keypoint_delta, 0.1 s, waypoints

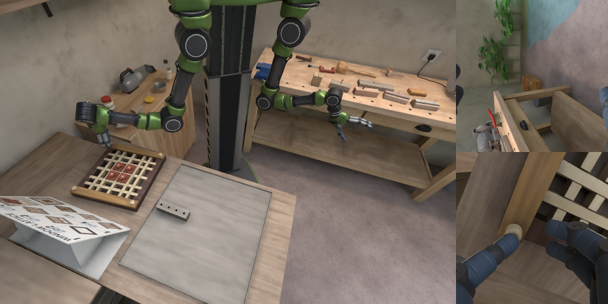R -573 798 747, 1 100 -6, 29 -6 -95, 25, tips 0 -21 146, 12 21 146, -12 20 147. L 687 733 799, 81 42 -41, -37 91 19, 126, tips 0 75 145, 12 -74 147, -12 -74 147. Base. Camera 882, 3 75 66, 100 -4 0

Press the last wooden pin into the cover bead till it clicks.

R501518500501500495499500504t500500500i500500500m500500500 L501500500i500500500m500500500 B500500500
